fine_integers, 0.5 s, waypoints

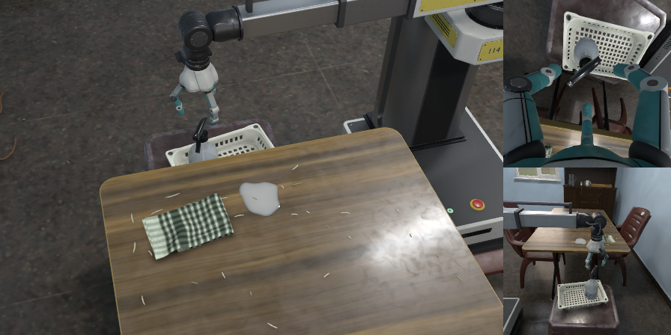R 85 -824 766, 0 1 -100, 16 99 1, 87, tips 0 -51 147, 45 26 147, -45 26 146. Camera 1355 -1041 1935, -65 18 -73, 26 97 1
8460,-82406,76601,-2530,-31296,-134,8686,0,-5112,14653,4470,2601,14671,-4457,2572,14628

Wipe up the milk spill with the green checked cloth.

8458,-82420,79987,-2531,-31298,-126,8717,0,-5085,14652,4492,2637,14663,-4484,2601,14629
